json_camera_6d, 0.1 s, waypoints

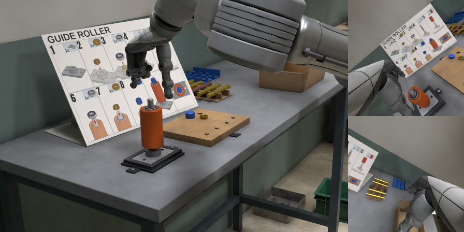R 288 -363 1463, 4 95 31, -57 -23 78, 104, tips 9 -10 133, 25 112 135, 7 113 135, -11 113 131. L -50 -63 1080, 1 94 33, 73 22 -65, 71, tips 9 9 133, 17 -109 135, 6 -46 83, -11 -43 71. Camera 446, -4 -95 -31
{"right": {"position": [0.288, -0.363, 1.463], "rotation": [-0.818, 0.205, -0.537, -0.574, -0.234, 0.785], "gripper": 0.104, "thumb": [0.009, -0.010, 0.133], "index": [0.025, 0.112, 0.135], "middle": [0.007, 0.113, 0.135], "ring": [-0.011, 0.113, 0.131]}, "left": {"position": [-0.050, -0.063, 1.080], "rotation": [0.688, -0.248, 0.682, 0.725, 0.218, -0.653], "gripper": 0.071, "thumb": [0.009, 0.009, 0.133], "index": [0.017, -0.109, 0.135], "middle": [0.006, -0.046, 0.083], "ring": [-0.011, -0.043, 0.071]}}

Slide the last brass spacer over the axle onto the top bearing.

{"right": {"position": [0.288, -0.363, 1.463], "rotation": [-0.818, 0.204, -0.538, -0.574, -0.234, 0.785], "gripper": 0.104, "thumb": [0.009, -0.010, 0.133], "index": [0.025, 0.112, 0.135], "middle": [0.007, 0.113, 0.135], "ring": [-0.011, 0.113, 0.131]}, "left": {"position": [-0.046, -0.063, 1.088], "rotation": [0.688, -0.251, 0.681, 0.726, 0.209, -0.656], "gripper": 0.065, "thumb": [0.010, 0.003, 0.134], "index": [0.017, -0.105, 0.135], "middle": [0.007, -0.047, 0.080], "ring": [-0.011, -0.043, 0.071]}}
